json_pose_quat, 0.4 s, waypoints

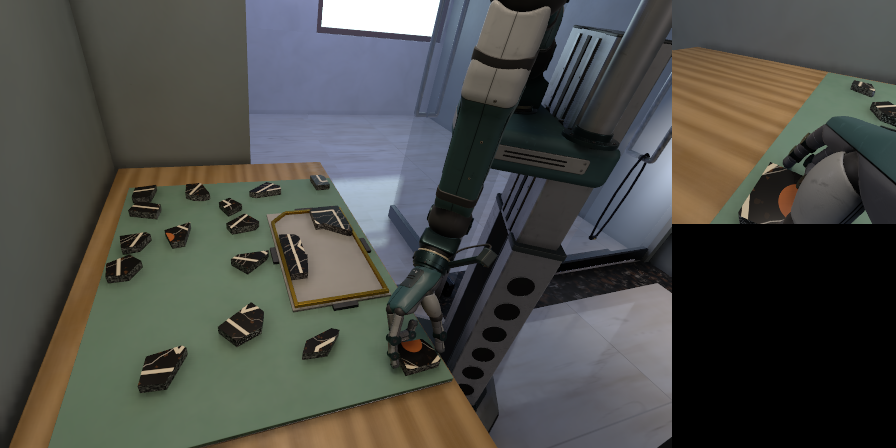R 162 473 31, -34 47 -81, 81 58 0, 49, tips 15 3 124, 15 91 125, 6 43 74. Base. Camera 261 866 515, 13 -82 -56, -97 -23 11
{"arm": {"position": [0.162, 0.473, 0.031], "rotation": [0.273, -0.434, -0.847, -0.139], "gripper": 0.049, "thumb": [0.015, 0.003, 0.124], "index": [0.015, 0.091, 0.125], "middle": [0.006, 0.043, 0.074]}, "base": [0.000, 0.000, 0.000]}

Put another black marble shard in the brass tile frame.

{"arm": {"position": [0.162, 0.474, 0.059], "rotation": [0.184, -0.343, -0.912, -0.128], "gripper": 0.044, "thumb": [0.015, 0.005, 0.124], "index": [0.015, 0.089, 0.125], "middle": [0.006, 0.043, 0.073]}}
